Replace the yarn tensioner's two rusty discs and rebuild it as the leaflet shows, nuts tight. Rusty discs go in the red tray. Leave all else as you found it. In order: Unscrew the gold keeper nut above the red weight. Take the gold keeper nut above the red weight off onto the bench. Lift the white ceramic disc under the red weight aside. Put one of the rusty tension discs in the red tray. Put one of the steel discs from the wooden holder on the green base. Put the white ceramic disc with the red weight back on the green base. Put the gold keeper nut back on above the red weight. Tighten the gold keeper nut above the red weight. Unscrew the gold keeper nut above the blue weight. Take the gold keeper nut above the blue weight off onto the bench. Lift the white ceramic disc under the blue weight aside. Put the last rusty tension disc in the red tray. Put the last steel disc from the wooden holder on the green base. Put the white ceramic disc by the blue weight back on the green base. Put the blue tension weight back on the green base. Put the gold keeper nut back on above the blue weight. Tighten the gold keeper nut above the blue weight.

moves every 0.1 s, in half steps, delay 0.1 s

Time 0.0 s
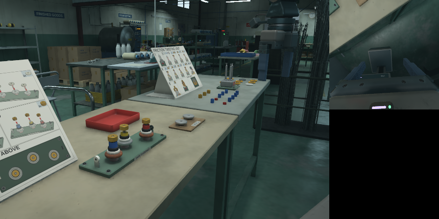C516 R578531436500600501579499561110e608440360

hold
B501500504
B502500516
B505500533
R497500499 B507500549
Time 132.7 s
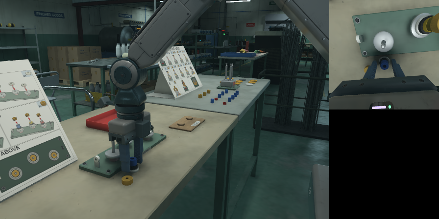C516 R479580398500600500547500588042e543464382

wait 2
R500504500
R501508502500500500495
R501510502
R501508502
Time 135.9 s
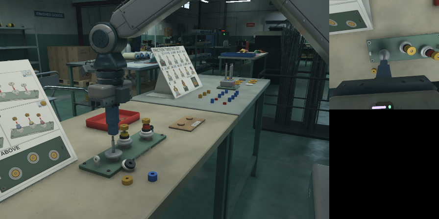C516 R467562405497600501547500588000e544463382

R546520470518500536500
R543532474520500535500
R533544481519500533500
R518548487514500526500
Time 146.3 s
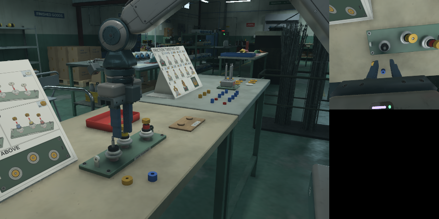C516 R473560400500600500547500588032e548460381

R586556438
R560576459
R529570478
R510548493
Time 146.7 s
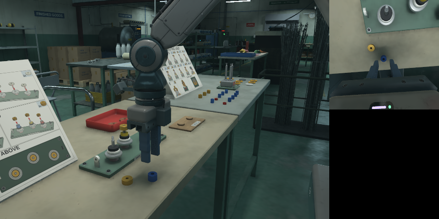C516 R491571387500600500547500588032e556453376

R502524499
hold
R502498499
hold
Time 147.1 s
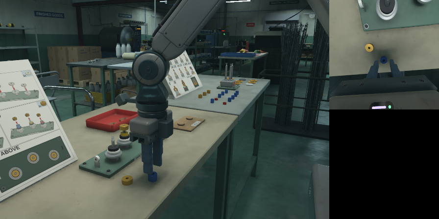C516 R492576387500600500547500588032e553455377

R500506500
R499518498
R499526498
R499528498
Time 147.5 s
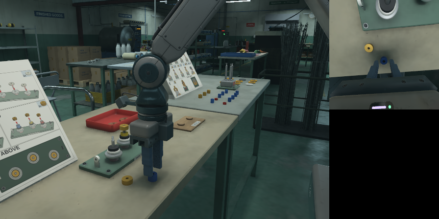C516 R492578387500600500547500588032e553456377

R500522500
R500514500
hold
hold
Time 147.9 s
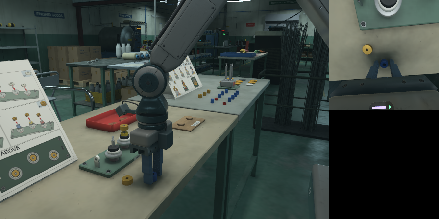C516 R492582387500600500547500588032e550458378

R500498500500500500468
hold
hold
hold
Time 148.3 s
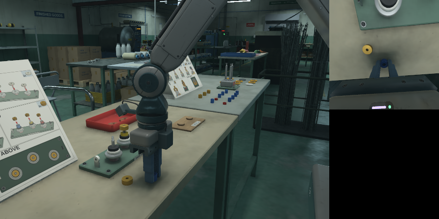C516 R492582386500600500547500588020e550458378

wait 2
R500488500
R498472501
R495434504
R487404510
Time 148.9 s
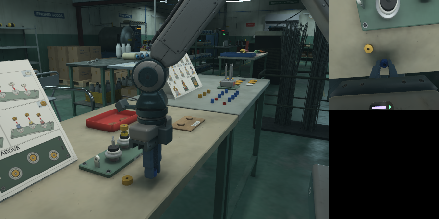C516 R492578387500600500547500588020e551457378

R461400529
R428422550
R404460568
R400492574
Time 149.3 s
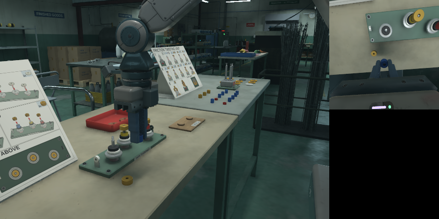C516 R481559394500600500547500588020e556454377

R420514561
R446522540
R473516519
hold
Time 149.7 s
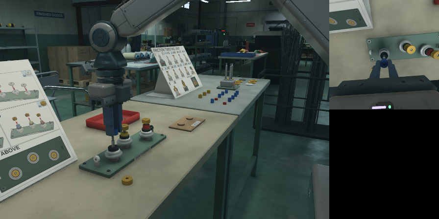C516 R467561405500600500547500588020e543465384

R498500501
hold
hold
R502502499
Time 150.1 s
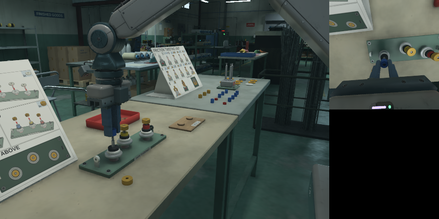C516 R465562406500600500547500588020e542466385

R502504499
R500506500498500501500
R500510500
R500510500
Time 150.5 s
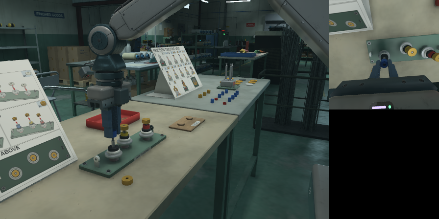C516 R466563406500600500547500588020e542466385

R500512500
R500512500
R501512502
R502508499
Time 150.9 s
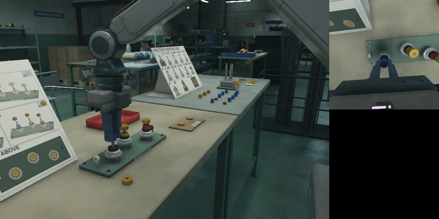C516 R466565406500600500547501588020e542467386

R500506500
hold
hold
R500508500
R500518500
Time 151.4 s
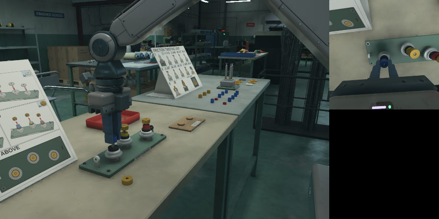C516 R466566406500600500547501588020e541467386

R500520500
R500512500
R500506500
hold
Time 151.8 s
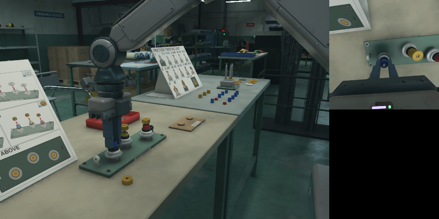C516 R466570406500600500547501588020e540468386

hold
R500502500500500500512
hold
hold
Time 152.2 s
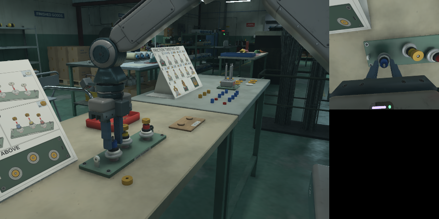C516 R466570406500600500547500588032e540468386

hold
R500482500
R500454500
R507434490500478500503
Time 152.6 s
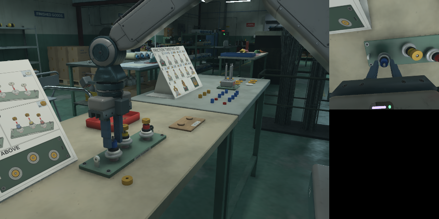C516 R466568406500600500547500588032e540468386

R515430471500440500500
R527446448500412500500
R536472431500402500500
R538506425500400500500e532478498
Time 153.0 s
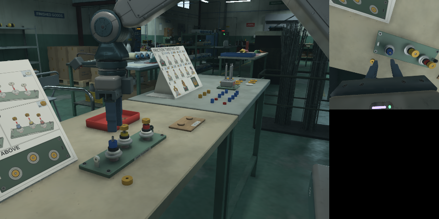C516 R470555398500600500502500600035e548461384

R535538433500398500500
R527564448499398498500
R519582465499400498500
R510582482498418501500
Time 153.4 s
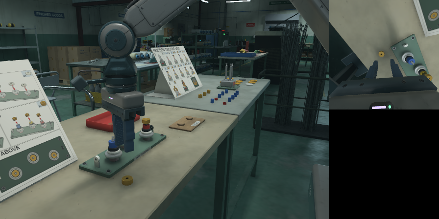C516 R476564385501600500433500574035e551459385

R506566493498448501500
R503542497500474500500
hold
R500504500
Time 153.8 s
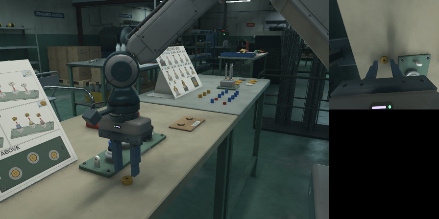C516 R477576383501600500412501547035e547465390

hold
hold
R500520500
R500536500
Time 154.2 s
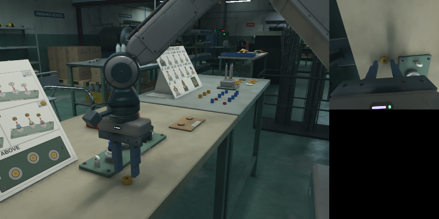C516 R477577383500600500412500547035e547465390

R500530500498500501500
R500512500
hold
hold
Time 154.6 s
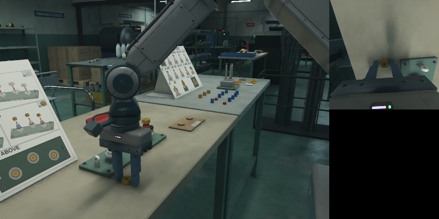C516 R477582383500600500412500547035e544467391

R500500500500500500465
hold
hold
hold
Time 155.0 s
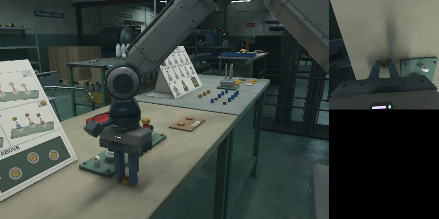C516 R477582383500600500412500547023e544467391

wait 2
R500488500
R500472500500492500500
R500446500500454500500
R499428503500414500500
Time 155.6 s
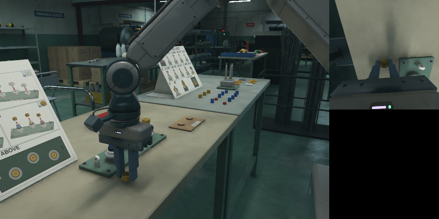C516 R477578383500600500409500541023e546466391

R495420513500394500500
R487424524498390501500
R476442544498388501500
R468462561498388501500
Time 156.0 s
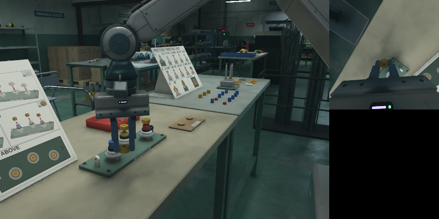C516 R475562387500600500406500466023e553464396

R462484570500388500500
R463500572501394502500
R468514561499418503500e486556551
R475520547499448503500e486546537
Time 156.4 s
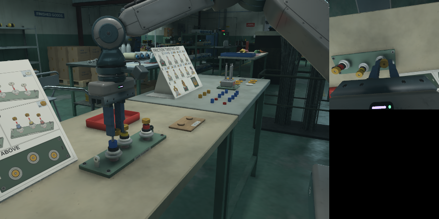C516 R468559401500600500458500409023e552473407

R485514525500476500500e490526518
R497504508502492499500
R502500499
hold
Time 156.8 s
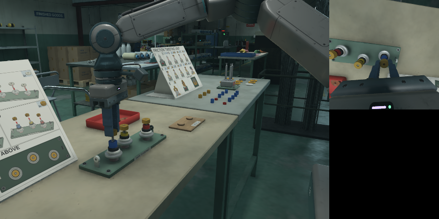C516 R466562406500600500473500404023e550480412

hold
R502502499
R502504499
R502508499
R500510500
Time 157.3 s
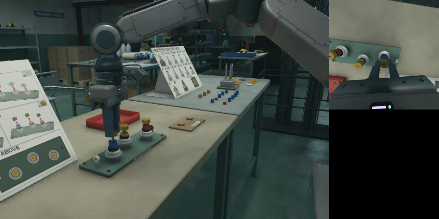C516 R466562406500600500473500404023e550480412

R500512500
R500512500
R500508500
hold
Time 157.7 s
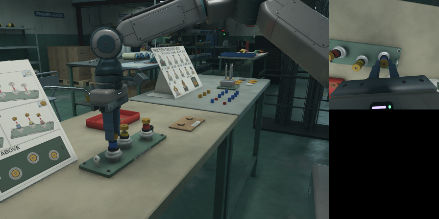C516 R466565406500600500473501404023e549480413

R500504500498500501500
hold
hold
R500504500500548500500
R500504500500594500500
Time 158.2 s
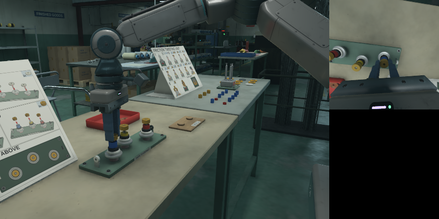C516 R466565406500600500473500404023e549480413

R500504500500614500500
R501504502500616500500
R501504502500616500500
R503504501501618497500e491484471
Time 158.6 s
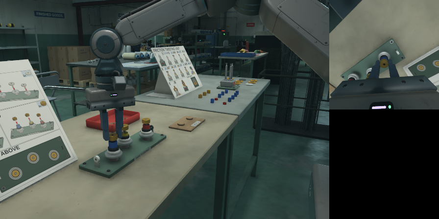C516 R466565406500600500409500458023e548475407

R503504501501618497500
R503506501499616498500
R503506501501616497500
R503506501501618497500
